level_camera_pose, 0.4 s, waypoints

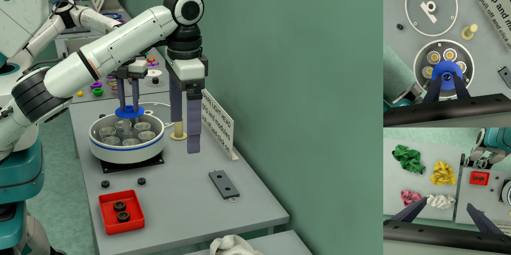R -15 462 855, 0 100 0, -27 0 96, 128. L -210 684 1430, 1 100 0, 98 0 -21, 35. Camera 866, 0 47 88, 100 0 0
R496616464500600500473500596128 L447671607501600500598500479035

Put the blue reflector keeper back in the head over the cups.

L444673607500600500598500479024
